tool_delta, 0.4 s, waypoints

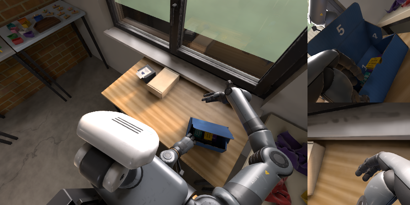R 277 784 491, -87 48 8, 42 65 63, 66, tips 17 6 123, 27 88 125, 6 88 125, -16 88 121. L 145 839 214, 26 90 35, -74 41 -53, 30, tips 17 -23 123, 26 -70 125, 6 -70 124, -15 -71 121. Base. Camera 1672, -6 85 52, 100 7 0

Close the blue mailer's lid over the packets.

R500501500500500500499t500500500i500500500m500500500r500500500 L541453520505492453499t500500500i500500500m500500500r500500500 B500500500
